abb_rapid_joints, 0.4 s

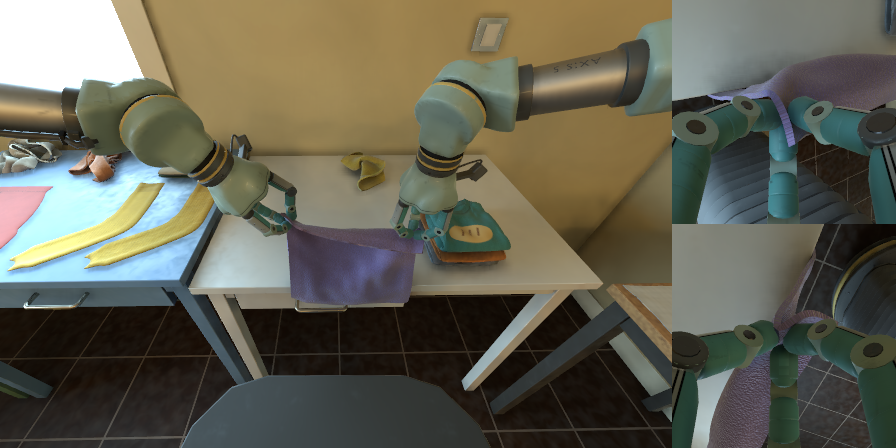R joints 127 31 -121 110 -93 82 56, 476 -145 963, 13 0 -99, -98 18 -12, 3, tips 0 -12 145, 7 4 144, -7 4 143. L joints 128 42 -122 119 -85 47 -3, 480 91 989, 27 -48 -84, 42 -72 55, 3, tips 0 11 145, 7 -5 145, -8 -5 145. Torso joints 262. Base. Head 0 41. Camera 110 0 1305, 75 0 -66, 0 -100 0
T_ROB_R: MoveAbsJ [127.2,30.6,-120.5,110.3,-93.3,81.8,55.8], vmax, fine, tool0;
T_ROB_R: g_MoveTo 2.9;
T_ROB_R: Set_thumb [0.0,-12.1,145.1];
T_ROB_R: Set_index [7.2,4.2,143.7];
T_ROB_R: Set_middle [-7.0,4.0,143.4];
T_ROB_L: MoveAbsJ [128.4,41.6,-121.6,119.2,-85.0,47.4,-2.9], vmax, fine, tool0;
T_ROB_L: g_MoveTo 3.3;
T_ROB_L: Set_thumb [0.0,11.5,145.2];
T_ROB_L: Set_index [7.0,-4.7,144.5];
T_ROB_L: Set_middle [-7.7,-4.8,145.2];
Set_torso [261.8];
Set_base [0.0,0.0,0.0];
Set_head [-0.1,41.2];

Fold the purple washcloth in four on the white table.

T_ROB_R: MoveAbsJ [123.7,27.6,-121.1,100.0,-90.7,83.8,47.2], vmax, fine, tool0;
T_ROB_R: g_MoveTo 0.0;
T_ROB_R: Set_thumb [0.0,-2.0,139.8];
T_ROB_R: Set_index [-3.7,-1.8,137.4];
T_ROB_R: Set_middle [2.7,-1.6,137.1];
T_ROB_L: MoveAbsJ [124.6,38.9,-120.6,110.8,-81.8,49.9,-10.8], vmax, fine, tool0;
T_ROB_L: g_MoveTo 0.0;
T_ROB_L: Set_thumb [0.0,6.0,142.9];
T_ROB_L: Set_index [0.2,-0.4,140.2];
T_ROB_L: Set_middle [0.3,0.3,140.6];
Set_base [-0.1,0.1,0.0];
Set_head [-0.1,41.3];
